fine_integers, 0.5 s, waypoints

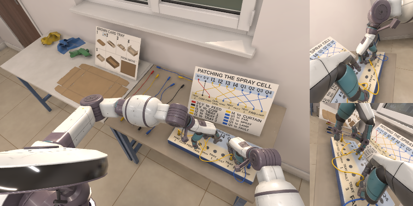R 656 -270 71, -2 6 -100, 71 71 3, 0, tips 23 45 133, 28 66 135, 9 56 78. L 620 -142 146, -10 -10 -99, -71 70 0, 49, tips 21 -11 153, 22 -106 155, 9 -55 93. Base. Camera 165 -299 1084, 46 43 -78, 54 -83 -14
65623,-27045,7148,-11870,-28591,-711,0,2320,4463,13319,2768,6571,13537,902,5627,7836,61956,-14174,14622,11618,-27784,792,4882,2085,-1097,15312,2154,-10572,15468,886,-5465,9295,0,0,0

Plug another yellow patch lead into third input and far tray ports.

65524,-27069,7044,-11864,-28582,-673,4206,2124,1332,15285,2132,10264,15394,804,5723,8941,62461,-14113,19224,11619,-27780,785,3057,2416,-2331,13347,2398,-9184,13474,889,-5475,9225,-16,-1,-3
